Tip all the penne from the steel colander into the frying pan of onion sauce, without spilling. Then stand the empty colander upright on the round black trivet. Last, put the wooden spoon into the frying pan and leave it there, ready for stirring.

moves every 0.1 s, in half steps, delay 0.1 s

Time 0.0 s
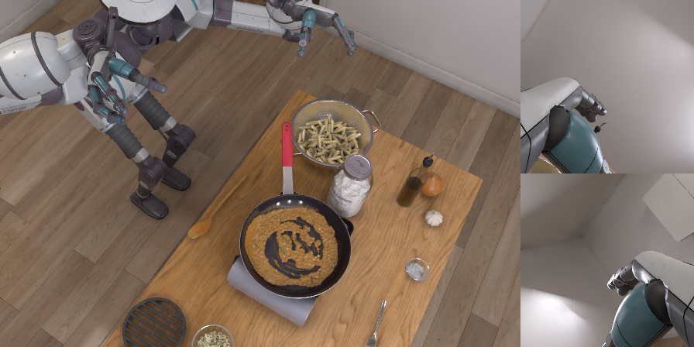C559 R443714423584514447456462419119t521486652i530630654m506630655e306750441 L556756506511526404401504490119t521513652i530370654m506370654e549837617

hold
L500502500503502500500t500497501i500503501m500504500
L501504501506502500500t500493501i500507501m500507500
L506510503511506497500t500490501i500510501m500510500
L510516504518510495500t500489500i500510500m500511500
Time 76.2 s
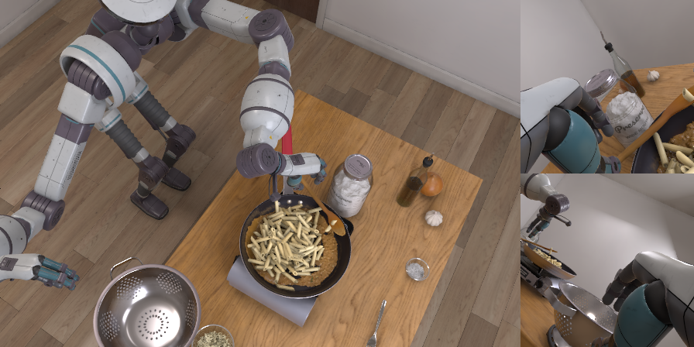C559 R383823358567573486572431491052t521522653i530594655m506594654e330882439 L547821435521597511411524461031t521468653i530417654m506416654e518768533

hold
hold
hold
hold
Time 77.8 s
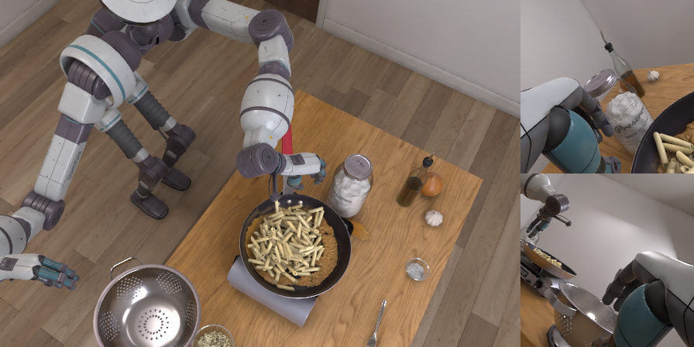C559 R383823358567573486572431491052t521522653i530594655m506594654e330882439 L547821435521597511411524461031t521468653i530417654m506416654e518768533

Rt500499500i500502500m500499500
Rt500491502i498511502m500489496
Rt500479502i496522502m501470475
Rt500471499i493529498m502463451
Rt501476498m502475453
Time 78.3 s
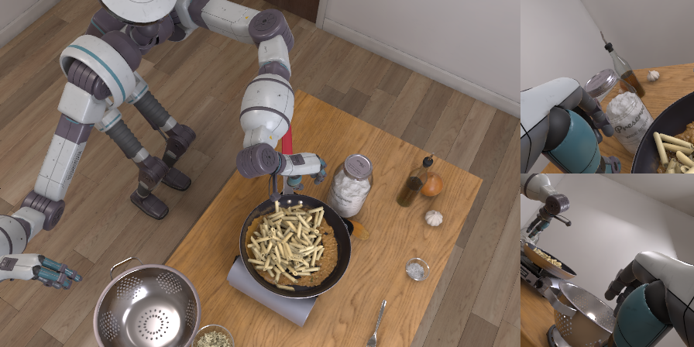C559 R383823358567573486572431491064t521507655i527612657m507571638e330882439 L547821435521597511411524461031t521468653i530417654m506416654e518768533

Rt500484497i496513496m501493471
Rm501498489
Rm500499493
Ri500501500m500499495
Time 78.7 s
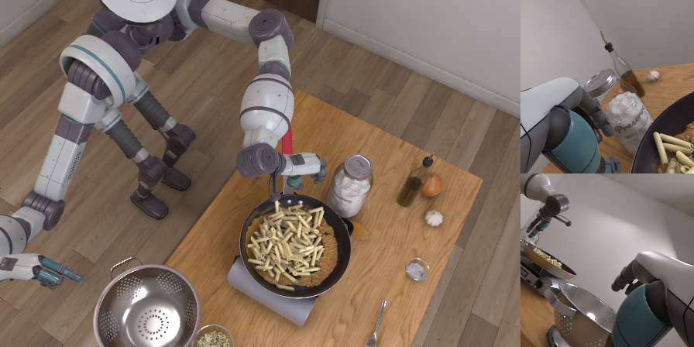C559 R383823358567573486572431491085t521486652i522629653m508555598e330882439 L547821435521597511411524461031t521468653i530417654m506416654e518768533

Rm500500496
R503500503t500508501i500489502 L499496501500502500500
R511498505500500503500t500511501i500485502 L497488506500504500500
R526498513t500513501i500485501 L496474510499508501500e506476517
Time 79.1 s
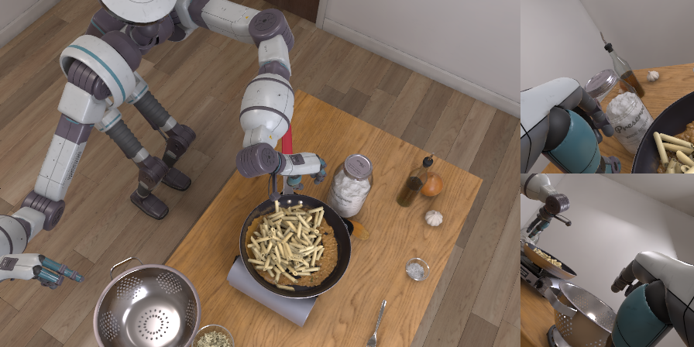C559 R383823358567573486572431491077t521491653i522623654m508554593e330882439 L547820436521597511411524461031t521468653i530417654m506416654e518768533

R545494523500498506500t500511500i500489500 L493458516499512504500e511466532
R562494533502498510500t500511500i500490500 L491444524499520504500e516450550
R581492543500498514500t500511500i500490500 L493436534497526506500e516430570
R593490549502496516500t500511500i500489500 L499438545496532507500e527432591
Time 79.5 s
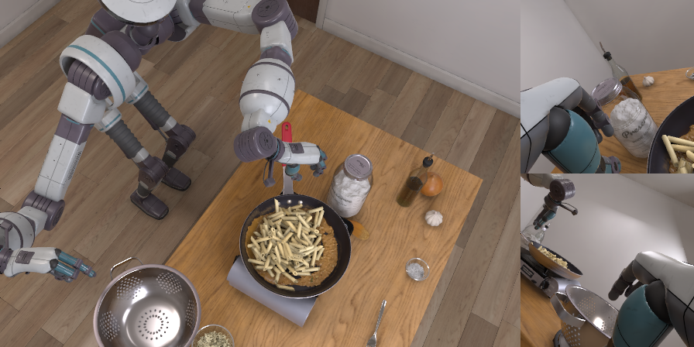C559 R393822363563577487576436491055t521506653i522607655m508554593e330882439 L545811439520598508407522472031t521468653i530417654m506416654e520761540

R601490554502496516500t500511500i500489500 L506446555495536509500e540452603
R605490555502496516500t500511500i500489500 L515462563495538509500
R606492553502496516500t500510500i501489500 L522478570495538509500
R606490553502496516500t500510500i501489500 L528488573495540509500e563520628
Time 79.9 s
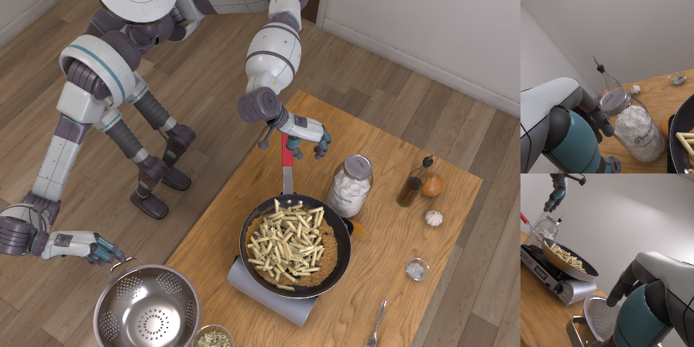C559 R414821374554584489584446492034t521519653i522593655m508554593e330879436 L547801450517599500401517496031t521468653i530417654m506416654e528751560

R606490553502496516500t500509500i500495500 L531492575496542510500
R606490553500496514500t500509500i500496500 L532494577496542510500
R604490553500496514500t501504499i501493499m500500499 L532494577495540509500
R604492553500498514500t500499500i500499500m500500501 L531496575495540509500e531534628
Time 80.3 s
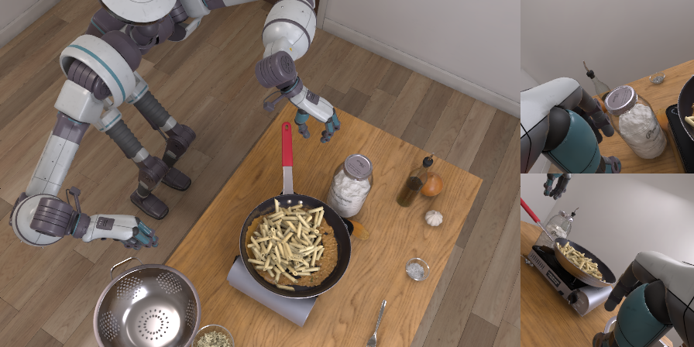C559 R435819385543590491590456494019t521530653i523585655m508554593e329869429 L552800466510599493404511525031t521468653i530417654m506416654e540755587

R602494555500498514500t500500501i500500501m500500501 L531496575495540509500
R599500558496496513500t500505499i500496499m500501500 L531502575495542509500
R594508564490494513500t501516497i502484496m500500496e507412457 L531514575496542510500
R587520568486492512500t500501500i500501500m500501500e507414463 L533526575496540510500
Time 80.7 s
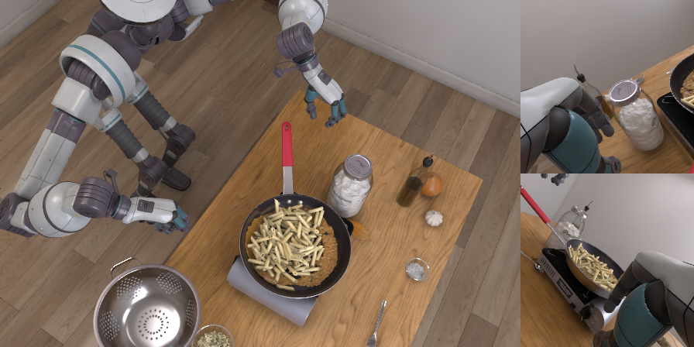C559 R456819397533594491594467497014t522533653i523580654m508554592e329851419 L558799481502599488415508552031t521468653i530417654m506416654e545764613

R581530574479490511500m500500501 L535534574495540509500
R570536571476490508500 L529538568496538507500e499556592
R553530561479492505500 L524534556496530507500
R540528548484494502500e531488485 L520530543497524506500
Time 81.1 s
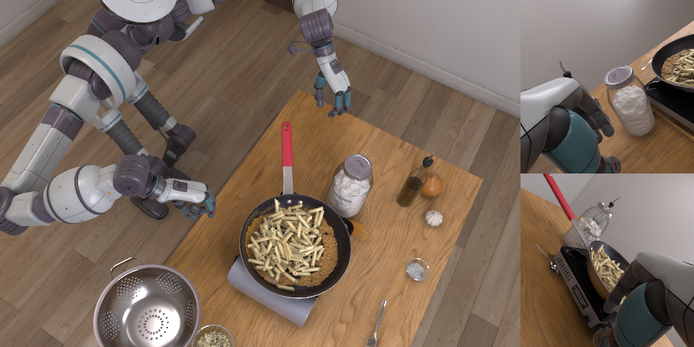C559 R471826411525594479597476507016t522533653i523583655m509555593e329830411 L563806495493599486432505573031t521468653i530417654m506416654e546776634

R538528541486494503500e563550485 L518528536497522506500
R547534549482492505500e589576485 L521532542499526507500
R557538562478490506500 L526536554497532509500
R565544574475490509500 L529544566496534507500
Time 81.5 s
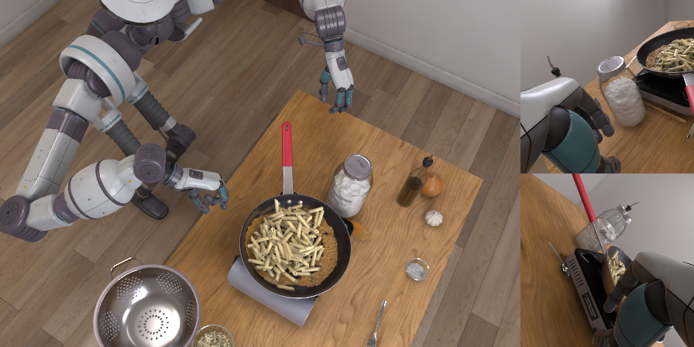C559 R479832420523592468597480514016t522532653i523583655m509555593e341834408 L567812504487598487446504584031t521468653i530417654m506416654e545784644

R569544581471490511500 L529544571495536509500
R569548584471490511500 L529542566496536507500e491544541
R569550581471488511500 L524536553496532507500e492530529
R569548581471488511500 L515528539497524506500
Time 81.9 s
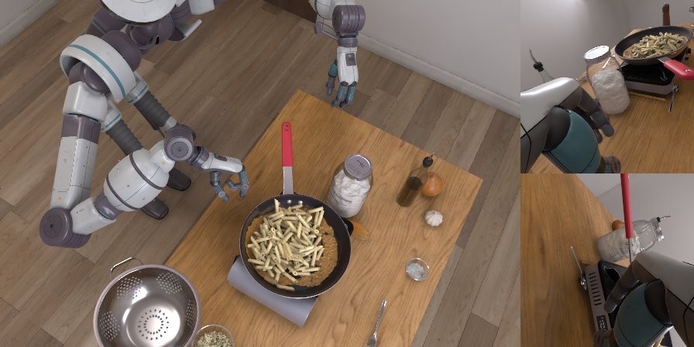C559 R495842438519584450596493526016t522532653i523583655m509555593e374850407 L573821519478597488472505596031t521468653i530417654m506416654e543795656

R568548580471488508500 L511520527500516503500
R567544572473488505500 L508510515501508501500
R565542559475486504500 L503504506
R564534543477484498500
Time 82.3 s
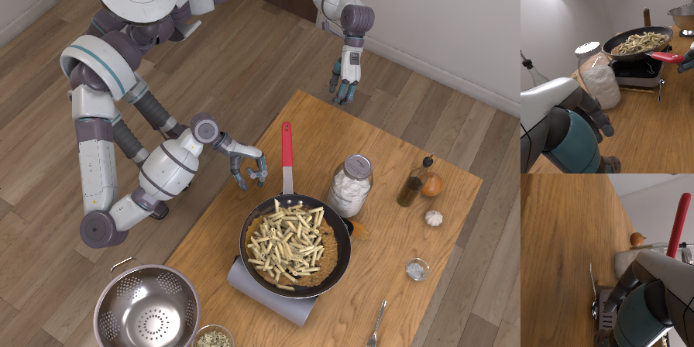C559 R508850451520575437594503533016t522532653i523583655m509555593e393857410 L574824523475596489479505598031t521468653i530417654m506416654e543798657

R562528531480482492500
R560524518483480489500
R558520511485478486500
R553516505488480486500
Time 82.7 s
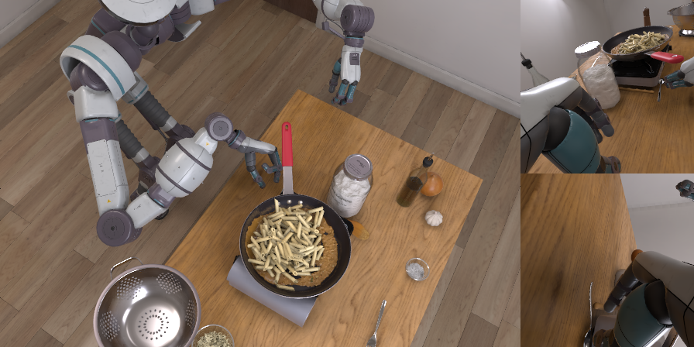C559 R522855457532564430590504544016t522532653i523583655m509555593e403861415 L574824523475596490479505598031t521468653i530417654m506416654e543798657

R544514503490482488500 L500500500
R533510500493486490500
R521506498496490493500
R513502498
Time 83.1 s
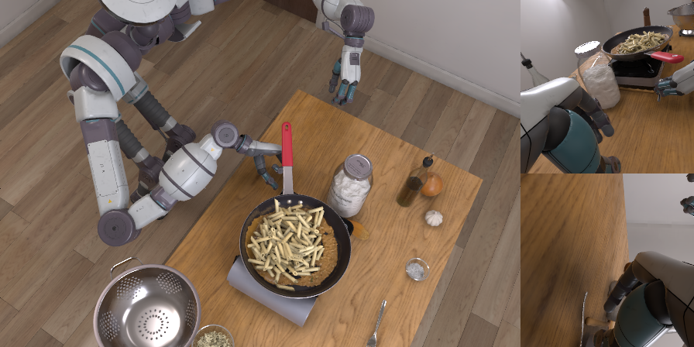C559 R531857458544556430584501554016t522532653i523583655m509555593e403864416 L574824523475596490479505598031t521468653i530417654m506416654e543798657

hold
hold
hold
R500502500
R504502498
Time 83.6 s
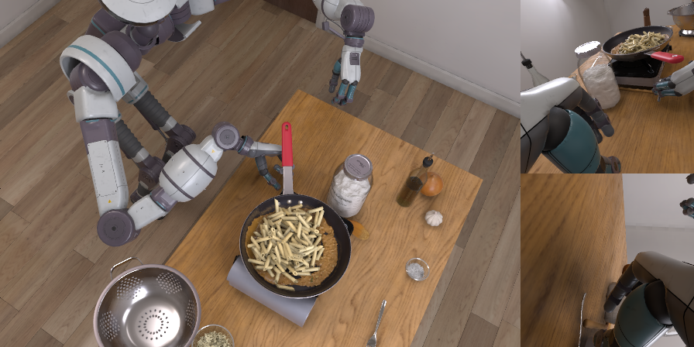C559 R532858458545556431584500555016t522532653i523583655m509555593e402864416 L574824523475596490479505598031t521468653i530417654m506416654e543798657

R506504497501500501500
R508504497503500503500e503492497
R510504495504500501500
R510504495504500501500
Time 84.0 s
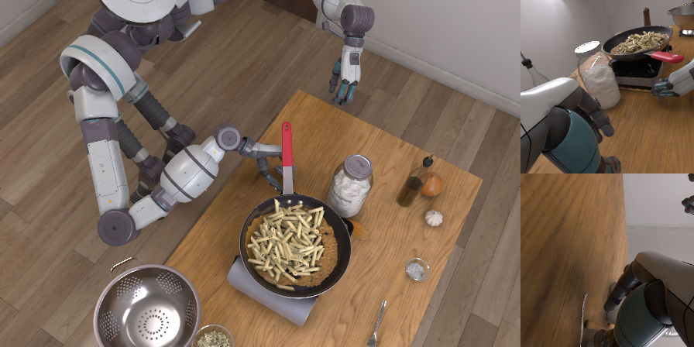C559 R533858457545557431584500555016t522532653i523583655m509555593e403864416 L574824523475596490479505598031t521468653i530417654m506416654e543798657

R510506495503500503500
R510504495503500503500
R510504495503500503500
R510504495504500501500
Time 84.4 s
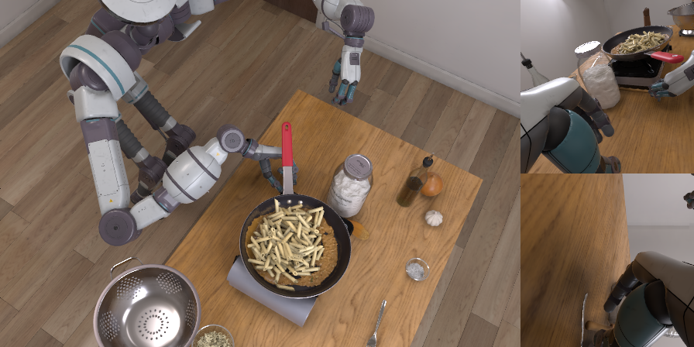C559 R535860456544560433584501555016t522532653i523583655m509555593e404863416 L574824523475596490479505598031t521468653i530417654m506416654e542798657

R510504495504500501500
R510506495504500501500
R508508494503500503500
R506510497
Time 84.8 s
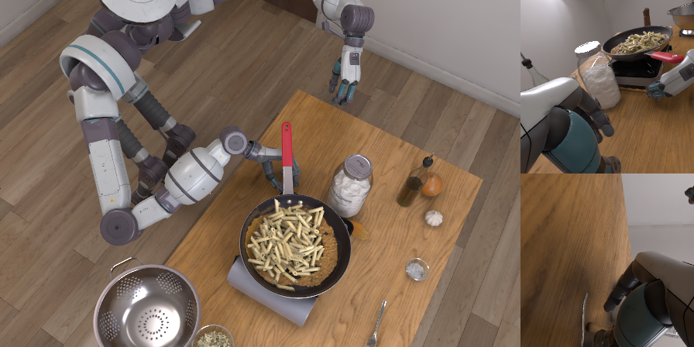C559 R537861455543562434584500555016t522532653i523583655m509555593e405863416 L574824523475596490479505598031t521468653i530417654m506416654e542798657

R503510497501500501500
R501510499
R501510496501500501500
R501512499
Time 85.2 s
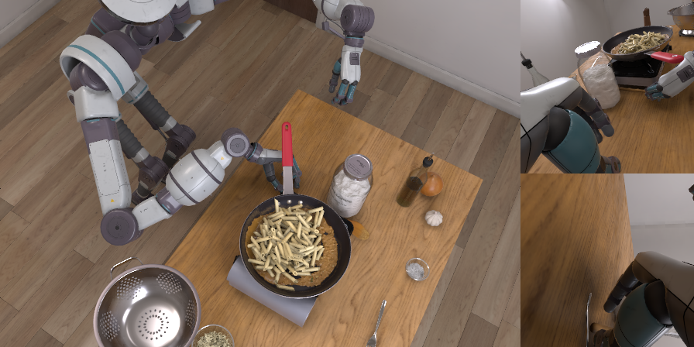C559 R538863455542563435584500555016t522532653i523583655m509555593e405864417 L574824523475596490479505598031t521468653i530417654m506416654e542798657

R503510500
R504508501
R506506503
R507506504
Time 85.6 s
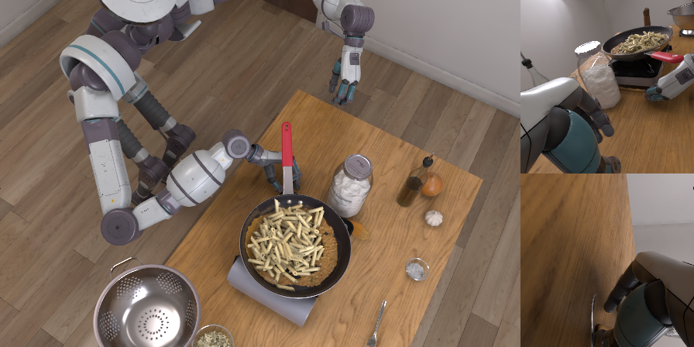C559 R538865455542564435584501555016t522532653i523583655m509555593e405864417 L574824523475596490479505598031t521468653i530417654m506416654e543798657

R509504505
R510502507
R509502508500498500500
R509502508
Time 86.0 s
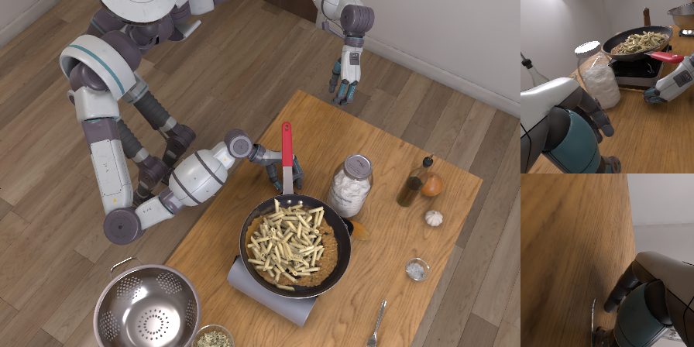C559 R540866456542563435584501555017t521532653i523583655m509555593e406865418 L574824523475596490479505598031t521468653i530417654m506416654e543798657

R507502507
R510500507
R510500507
R509500508499498499500
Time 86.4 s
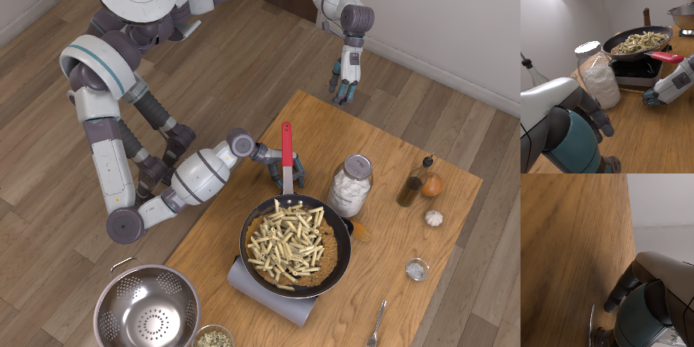C559 R542866458542563435583501555017t521532653i523583655m509555593e409866419 L574824523475596490479505598031t521468653i530417654m506416654e543798657

R507502507
R507502507
R507500507
R506500505 L500500500
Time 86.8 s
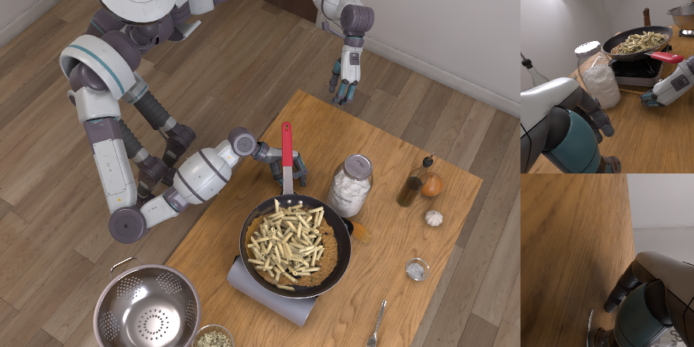C559 R544866459543563435583500556017t521532653i523583655m509555593e410866420 L574824523475596490479505598031t521468653i530417654m506416654e543798657

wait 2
R500500500i499501500
hold
Rt500503500i500499500
R499500499499498499500i500498500
R498500496t500508498i501492498m500500498
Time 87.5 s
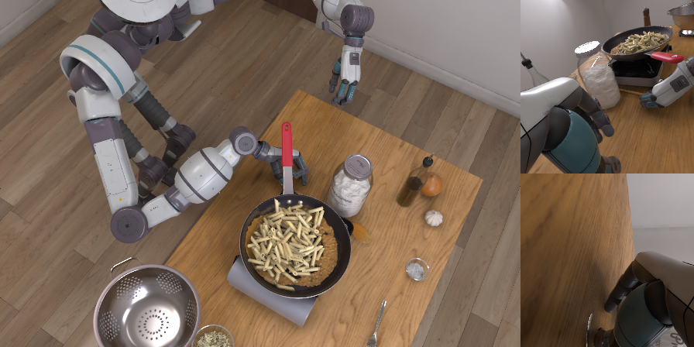C559 R544866460544563435583500556015t522533653i523583655m509555593e411866420 L574824523475596490479505598031t521468653i530417654m506416654e542798657

R496500493499498499500t501514496i502486496m500499496
R496498493497498497500t501514496i502486496
R493498493497498497500t501509498i501493498m500500496
R494498492498498496500t500502500i500499500m500500496
